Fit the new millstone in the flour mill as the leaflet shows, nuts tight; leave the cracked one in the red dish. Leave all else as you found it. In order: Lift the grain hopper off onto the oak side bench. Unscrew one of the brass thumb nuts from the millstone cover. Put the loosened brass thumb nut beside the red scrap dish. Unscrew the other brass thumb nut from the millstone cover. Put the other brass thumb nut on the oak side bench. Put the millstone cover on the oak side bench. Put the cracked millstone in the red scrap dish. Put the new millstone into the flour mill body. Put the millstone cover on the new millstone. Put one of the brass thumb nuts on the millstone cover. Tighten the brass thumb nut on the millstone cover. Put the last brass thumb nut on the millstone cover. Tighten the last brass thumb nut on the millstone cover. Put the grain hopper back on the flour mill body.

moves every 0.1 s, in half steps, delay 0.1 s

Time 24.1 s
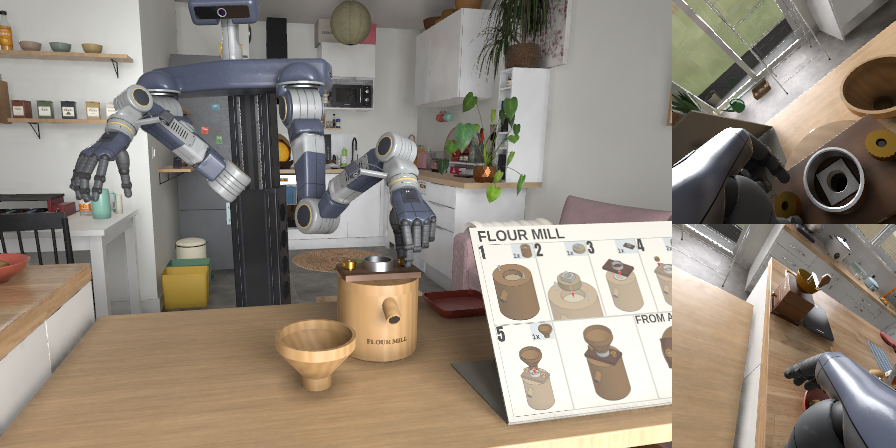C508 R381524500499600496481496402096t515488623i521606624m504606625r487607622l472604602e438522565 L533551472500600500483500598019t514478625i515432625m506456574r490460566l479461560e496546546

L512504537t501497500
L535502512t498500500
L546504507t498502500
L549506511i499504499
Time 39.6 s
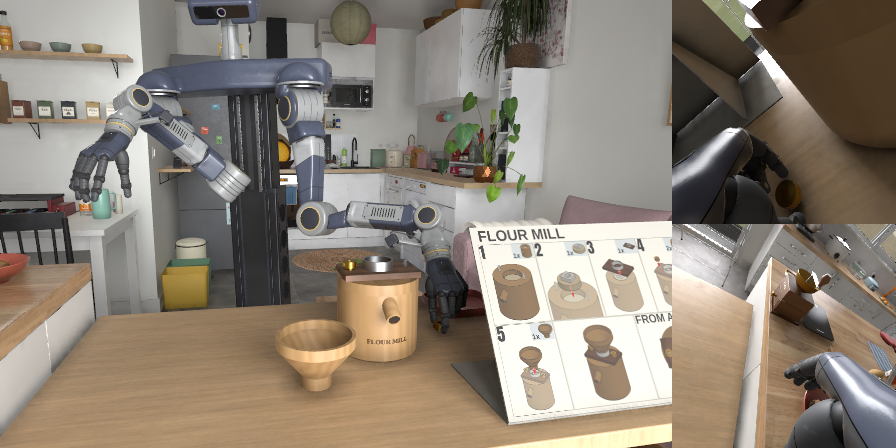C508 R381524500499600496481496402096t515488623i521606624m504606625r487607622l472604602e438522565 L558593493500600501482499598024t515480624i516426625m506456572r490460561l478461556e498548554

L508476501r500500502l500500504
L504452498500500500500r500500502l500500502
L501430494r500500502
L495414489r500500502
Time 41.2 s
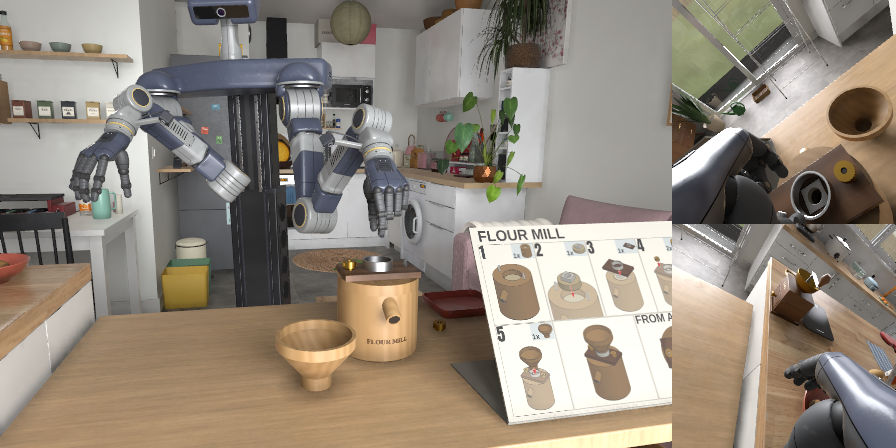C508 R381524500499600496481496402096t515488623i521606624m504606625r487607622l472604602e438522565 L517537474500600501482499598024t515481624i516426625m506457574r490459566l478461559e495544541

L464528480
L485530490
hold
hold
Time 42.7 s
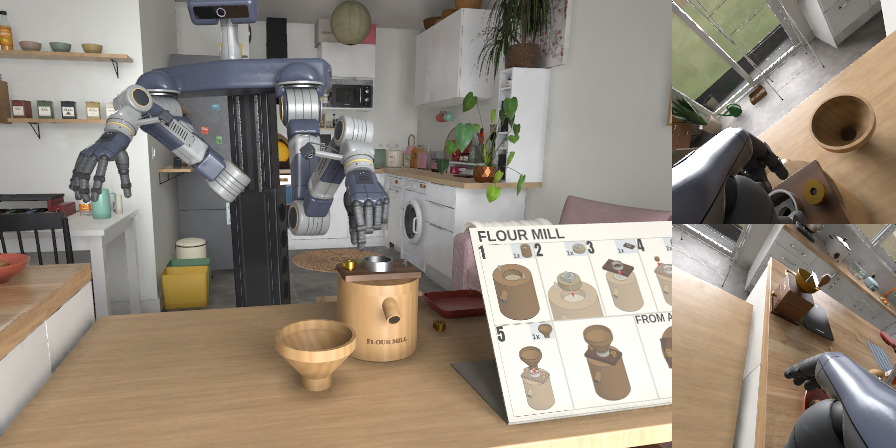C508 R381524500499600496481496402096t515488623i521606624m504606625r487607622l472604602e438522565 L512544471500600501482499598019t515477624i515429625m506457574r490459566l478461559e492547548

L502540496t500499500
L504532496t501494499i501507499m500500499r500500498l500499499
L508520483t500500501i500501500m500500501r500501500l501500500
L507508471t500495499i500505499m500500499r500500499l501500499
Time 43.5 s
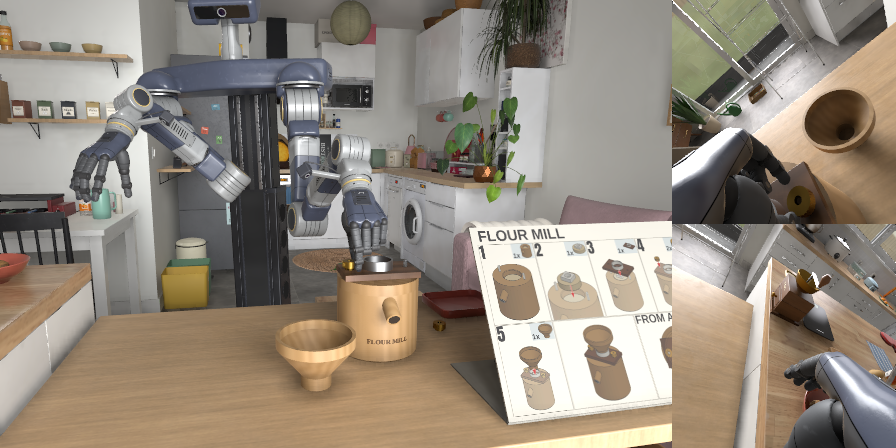C508 R381523500499600496481495402096t515488623i521606624m504606625r487607622l472604602e438522565 L509552467501600501482500598019t508479625i515433626m507457574r490460566l478461560e490548550

L470504515t510491499
L487504545t508488499
L512504537t501497500
L535502514t498501500
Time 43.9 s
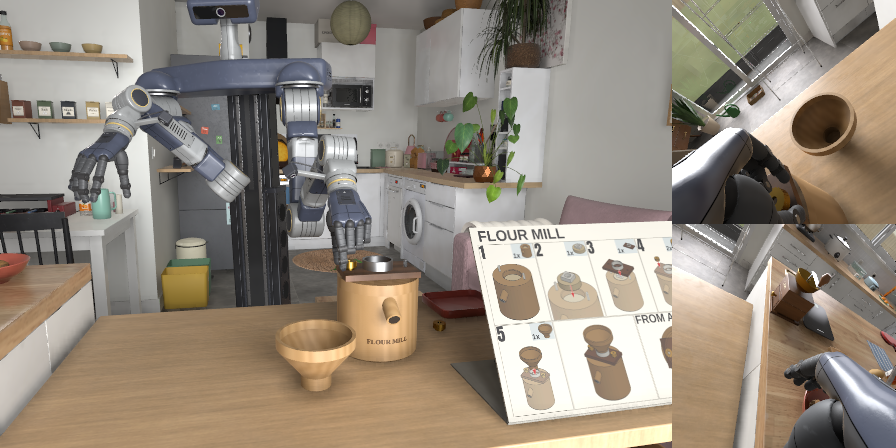C508 R380524500499600496481496402096t515488623i521606624m504606625r487607622l472604602e438522565 L503552472501600500482500598012t518472624i515432626m507457574r490460566l478461560e489549556

L546504507
L547506509t498502500
L536506483i499509498
L519504452i500510498
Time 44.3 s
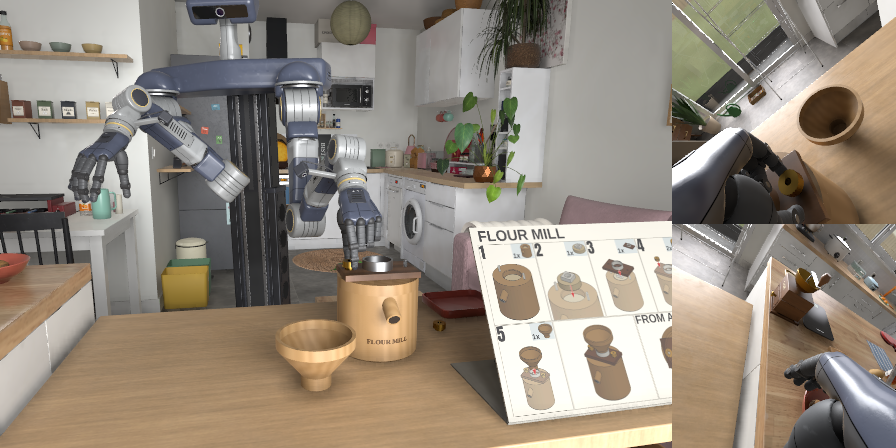C508 R381524500499600496481496402096t515488623i521606624m504606625r487607622l472604602e438522565 L511552473500600500482500598016t515474624i515429626m507457574r490460566l478461560e490549553

L494504459i500503499
L471504485i500499500
L465504490
L463504490t507495500
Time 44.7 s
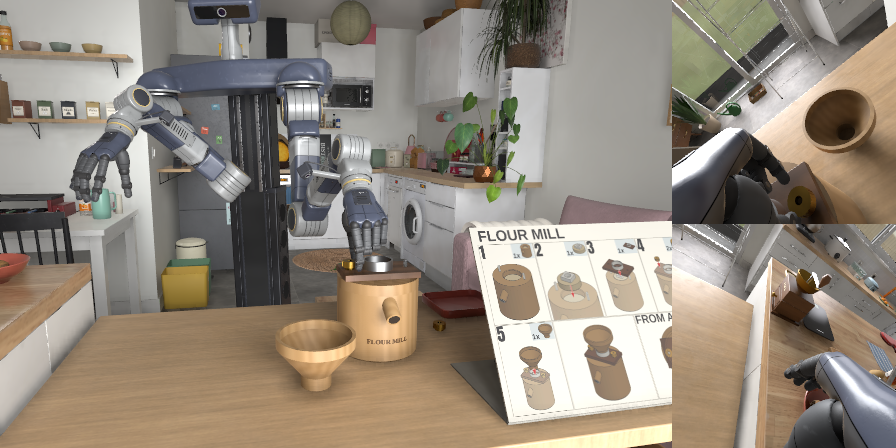C508 R381524500499600496481496402096t515488623i521606624m504606625r487607622l472604602e438522565 L509552467501600501482499598019t508480624i515433625m507457574r490460566l478461560e490548550

L470504515t510491500
L487504545t508489499
L512504537t502497499
L533504513t498501500
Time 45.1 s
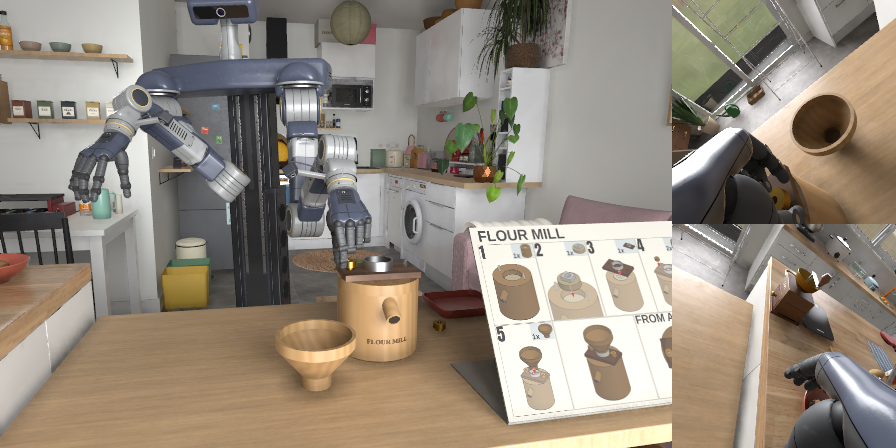C508 R380524500499600496481496402096t515488623i521606624m504606625r487607622l472604602e438522565 L504552472501600500482500598013t518472624i515432625m507457574r490460566l478461560e489549556

L546504507i500502500
L549504509
L538506484i499509499
L519506452i500510499
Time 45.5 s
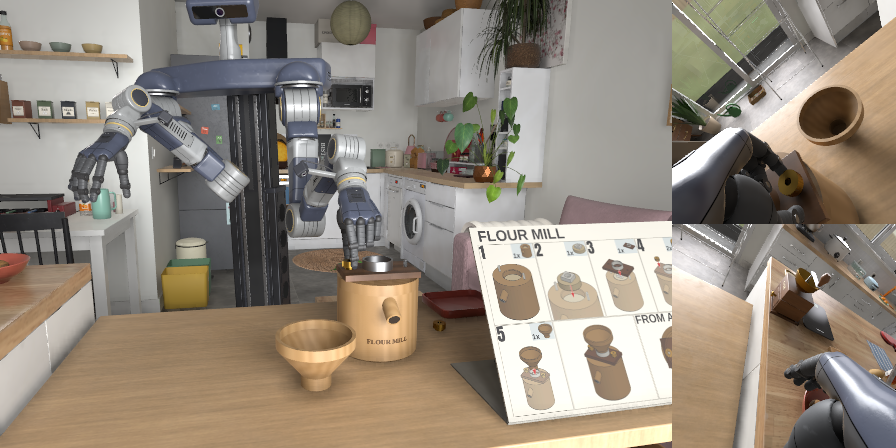C508 R381524500499600496481496402096t515488623i521606624m504606625r487607622l472604602e438522565 L511552473500600500482500598016t515474625i515428626m507457574r490460566l478461560e490549553

L494504459i500503500
L471504485i500499500
L463502490
L463504488t507496500
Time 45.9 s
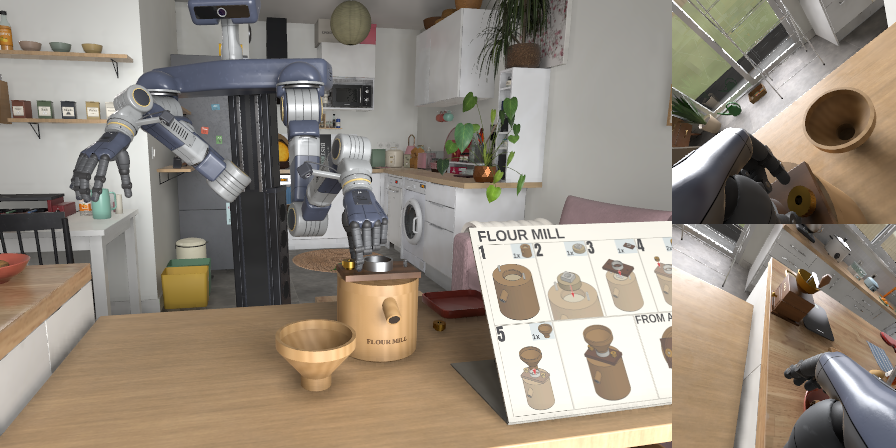C508 R381524500499600496481496402096t515488623i521606624m504606625r487607622l472604602e438522565 L509552468501600501482499598019t508479625i515433625m507457574r490460566l478461560e490548550

L472504515t509491499
L487504545t507489498
L512504537t501497499
L533504513t499501500
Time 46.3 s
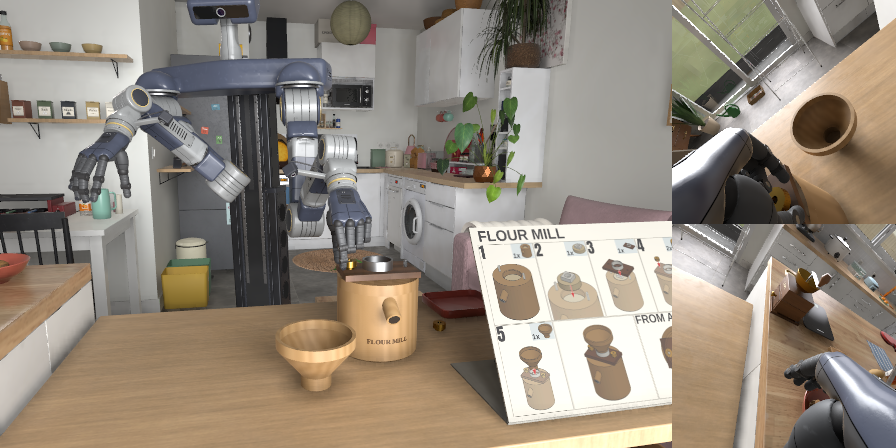C508 R380524500499600496481496402096t515488623i521606624m504606625r487607622l472604602e438522565 L503552472501600500482500598013t517472624i515432625m507457574r490460566l478461560e489549556

L546504507t498502501
L549506511i499504500
L534506499i499510499
L518504480i500510499
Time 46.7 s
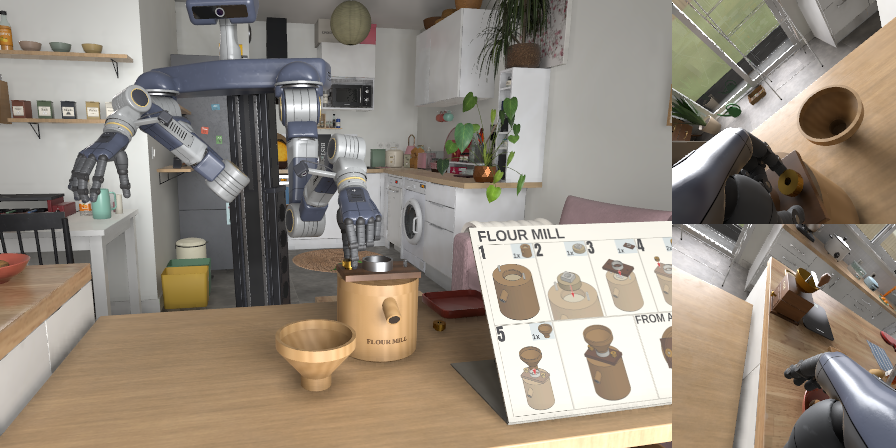C508 R381524500499600496481496402096t515488623i521606624m504606625r487607622l472604602e438522565 L511552474500600500482500598017t516474624i515428626m507457574r490460566l478461560e490549554

L506504479i500504499
L501504488i500499500
hold
hold
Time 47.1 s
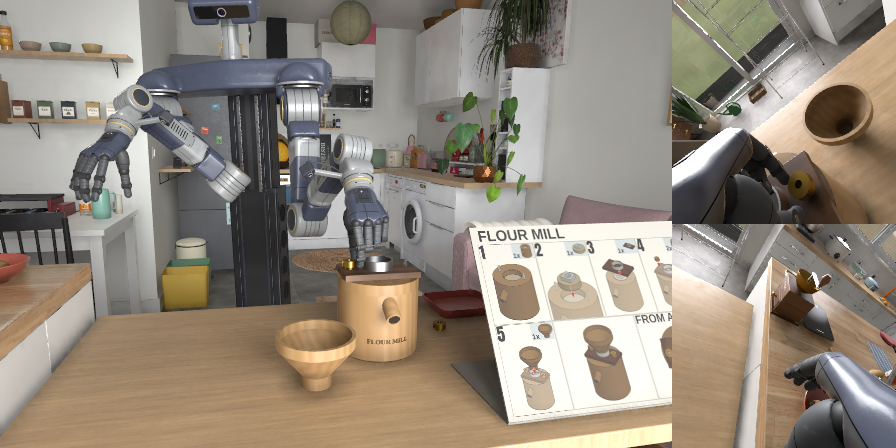C508 R381524500499600496481496402096t515488623i521606624m504606625r487607622l472604602e438522565 L512552471500600500482500598014t515474625i515433625m507457574r490460566l478461560e491548552

hold
hold
L512506477
L514506461
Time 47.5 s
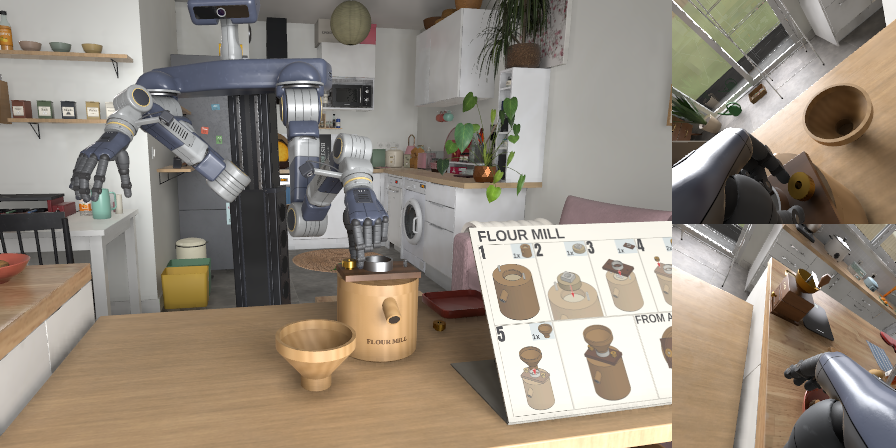C508 R381524500499600496481496402096t515488623i521606624m504606625r487607622l472604602e438522565 L512552471500600500482500598014t515474625i515433625m507457574r490460566l478461560e491548550

L492504477
L468502499
L454504493
L453502483t508497500
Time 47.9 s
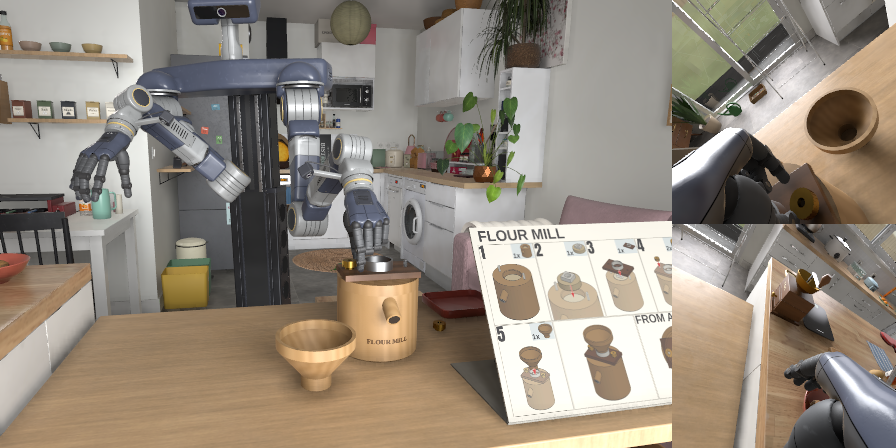C508 R381524500498600496481496402096t515488623i521606624m504606625r487607622l472604602e438522565 L510552467501600501481500598018t507478624i515433625m507457574r490460566l478461560e490548549

L460502516t511491499
L480504556t510487499
L514506546t502496500
L543502512t499500500
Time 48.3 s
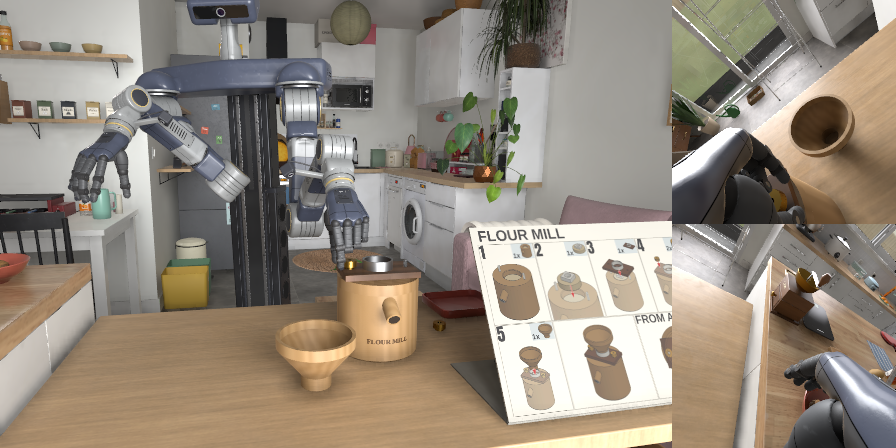C508 R380524500499600496481496402096t515488623i521606624m504606625r487607622l472604602e438522565 L502552473501600500482500598013t518473624i515433625m507457574r490460566l478461560e489550556

L554504507t497502500
L561504514i499501499
L548506481i499510498
L524504440i500511498
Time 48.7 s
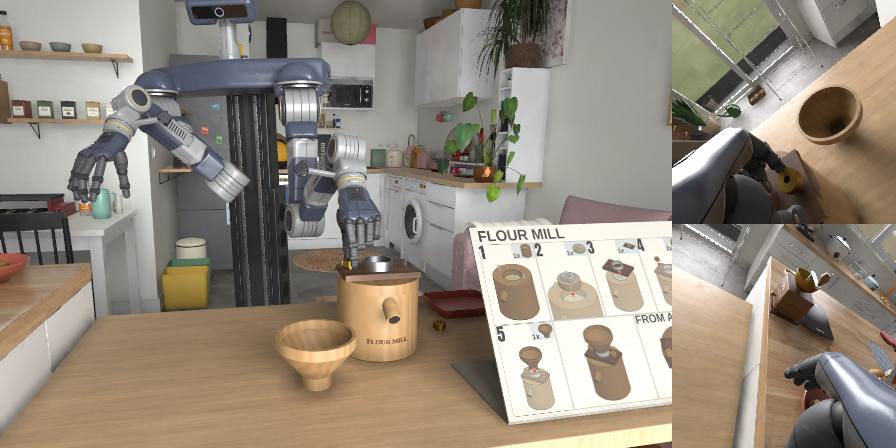C508 R381524500499600496481495402096t515488623i521606624m504606625r487607622l472604602e438522565 L513551473500600500482500598015t515474624i515430625m507457574r490460566l478461560e490549553

L491504451i500503500
L463506484i500500501
L455504489
L453502485
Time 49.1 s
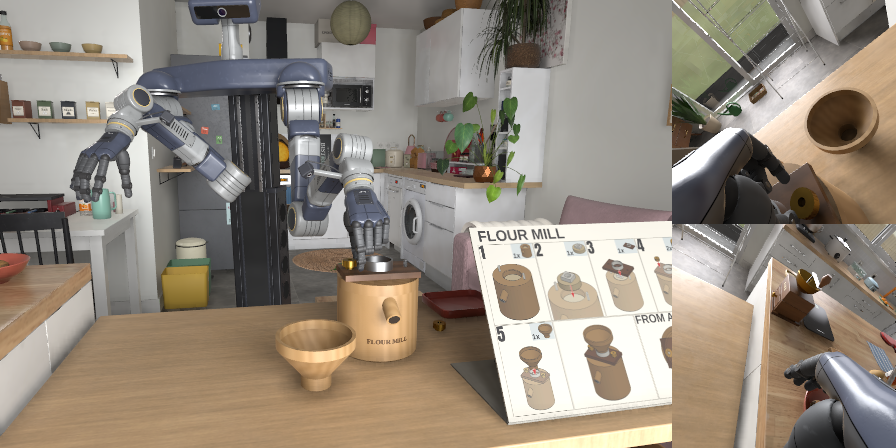C508 R381524500499600496481496402096t515488623i521606624m504606625r487607622l472604602e438522565 L510552467501600501481499598019t506479624i515433626m507457574r490460566l478461560e490548549

L462504518t511491500
L482506557t510487499
L514504546t503496500
L541502512t499500500
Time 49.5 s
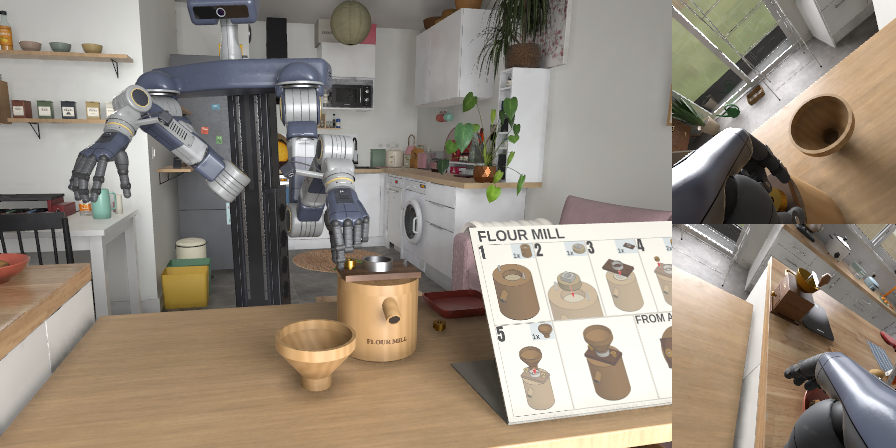C508 R380524500499600496481496402096t515488623i521606624m504606625r487607622l472604602e438522565 L502552473501600500482500598013t518473624i515432626m507457574r490460566l478461560e489550556

L554504505
L561504512
L550506481t499501500i498509498
L526506440i499511497
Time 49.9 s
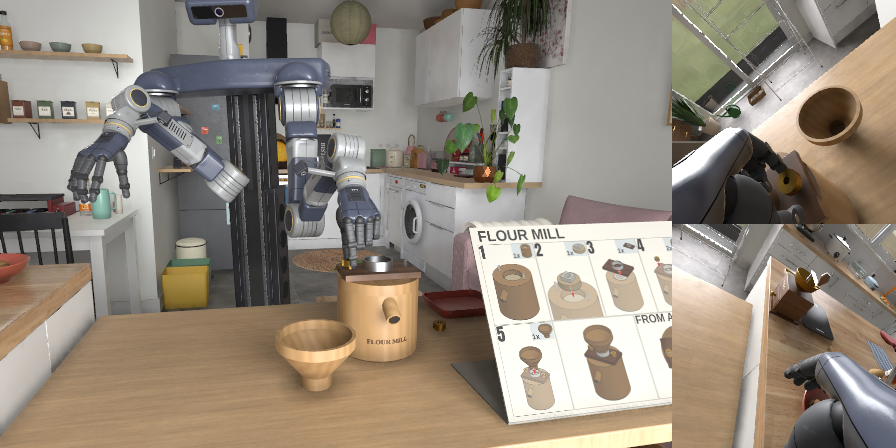C508 R381524500499600496481496402096t515488623i521606624m504606625r487607622l472604602e438522565 L512551474500600500482500598016t516474624i515428626m507457574r490460566l478461560e490549552

L491504451i500503499
L463504484i500499500
L453504491
L453502485
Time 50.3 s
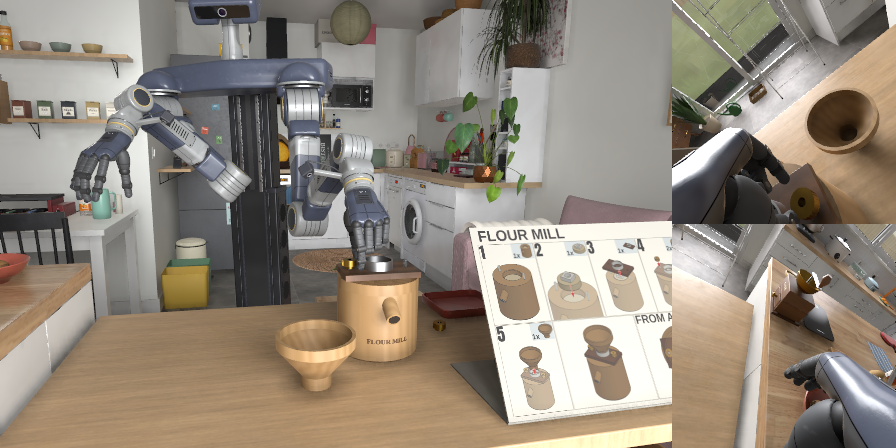C508 R381524500499600496481496402096t515488623i521606624m504606625r487607622l472604602e438522565 L510551467501600501481499598019t506479624i515433625m507457574r490460566l478461560e490548549

L464504519t511491500
L482504557t509487499
L514504546t502496500
L541502512t499500500
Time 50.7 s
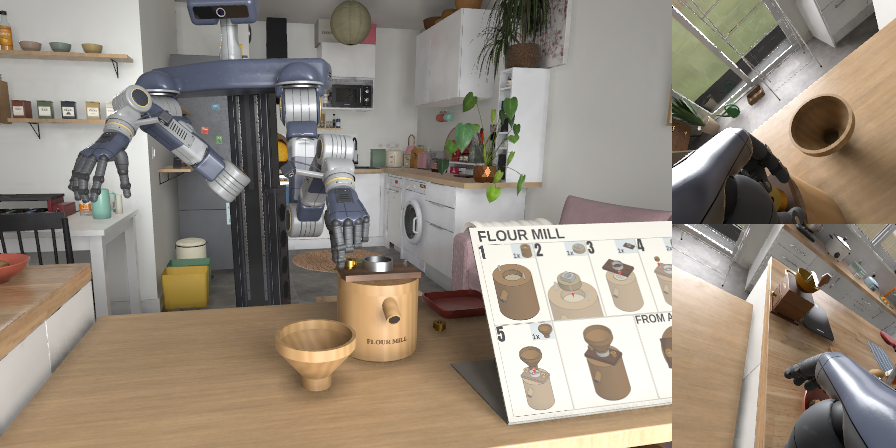C508 R380524500499600496481496402096t515488623i521606624m504606625r487607622l472604602e438522565 L502551473501600500482500598013t517473624i515432625m507457574r490460566l478461560e489550556

L554504505
L561506512i499502500
L548508481t499501500i499510499
L526504440i500511499
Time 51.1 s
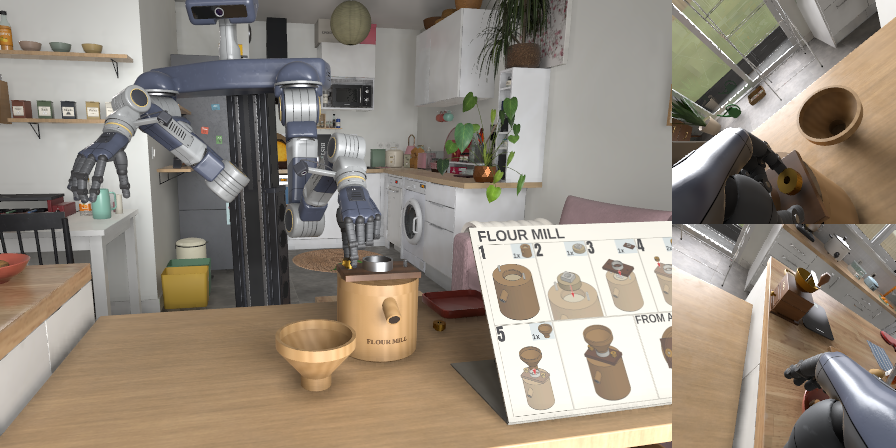C508 R381524500499600496481496402096t515488623i521606624m504606625r487607622l472604602e438522565 L512551474500600500482500598016t516474624i515428626m507457574r490460566l478461560e490549552

L491502451i500503500
L463504484i500499500
L453504491i500499500
L453504485i500499500
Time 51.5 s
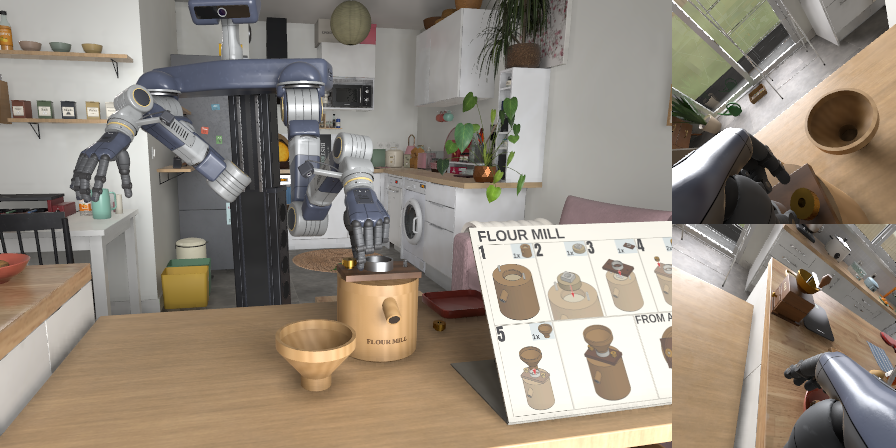C508 R381524500499600496481496402096t515488623i521606624m504606625r487607622l472604602e438522565 L510551467501600501481499598018t506478624i515433625m507457574r490460566l478461560e490548549

L464504519t512491500
L482506557t510487499
L514504546t503495500
L541502508t499500500
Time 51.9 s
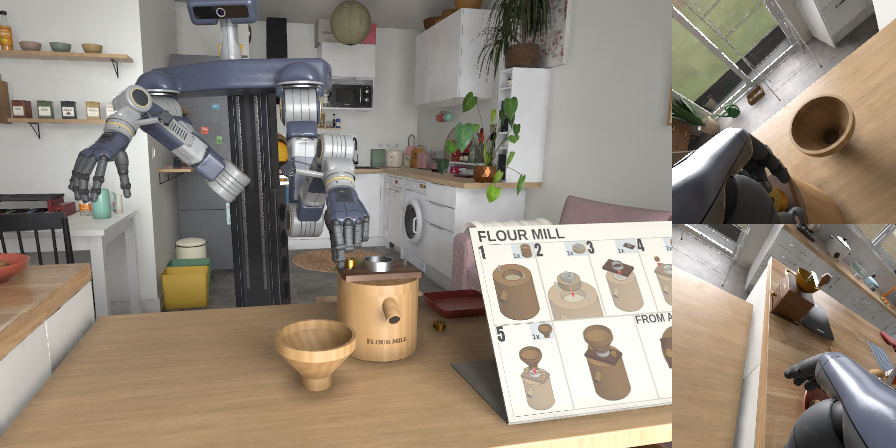C508 R380524500499600496481496402096t515488623i521606624m504606625r487607622l472604602e438522565 L502551473501600500482500598013t518473624i515432625m507457574r490460566l478461560e489549556

L554504485
L558506484
L537506492t499501500i499505499
hold
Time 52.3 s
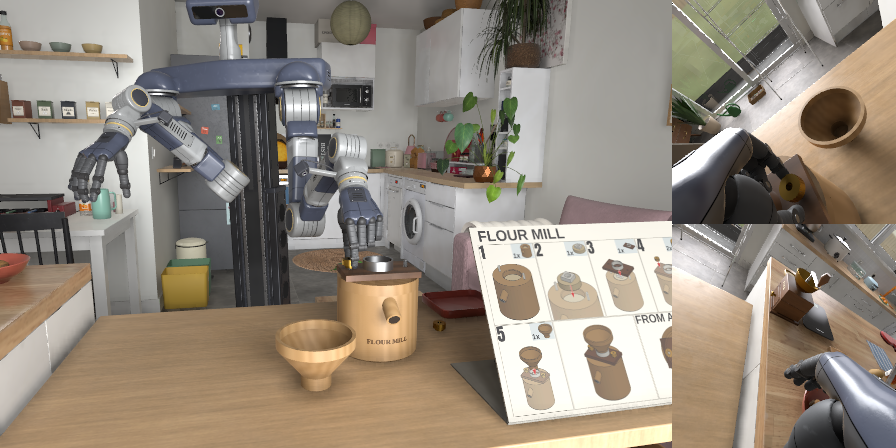C508 R381524500499600496481496402096t515488623i521606624m504606625r487607622l472604602e438522565 L512551471500600500482500598015t516474624i515431626m507457574r490460566l478461560e490548551

L502502496
Li499500500
L503504492
L510504479
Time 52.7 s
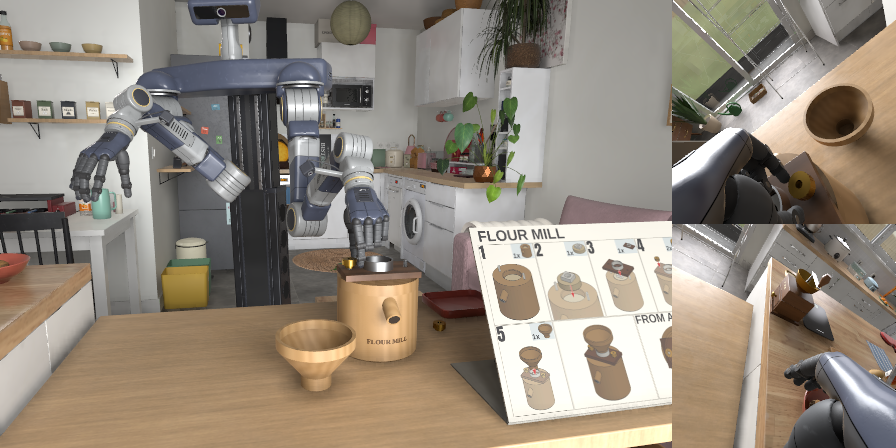C508 R381524500499600496481496402096t515488623i521606624m504606625r487607622l472604602e438522565 L512551471500600500482500598014t515474624i515432625m507457574r490460566l478461560e490548551

L514504465
L494504479
L468504497
L454504493t504497500
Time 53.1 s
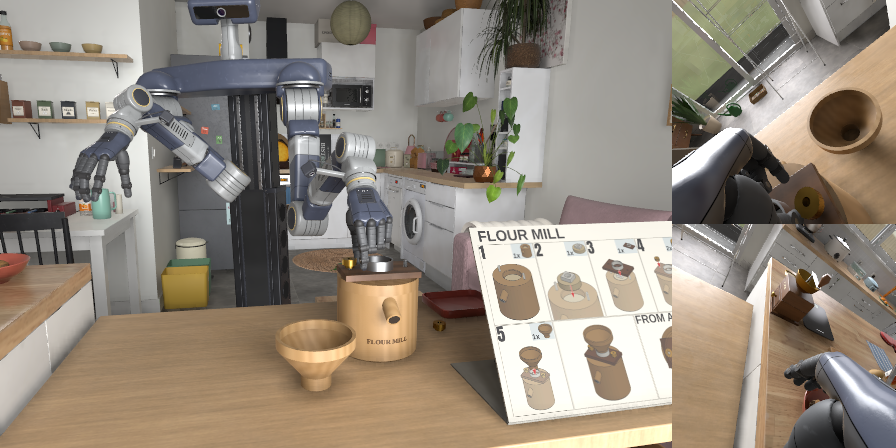C508 R381524500499600496481496402096t515488623i521606624m504606625r487607622l472604602e438522565 L512551467501600500482500598016t510476624i515432625m507457574r490460566l478461560e490547548

L451504485
L460504518t511490500
L480504556t509486499
L516504546t502496499
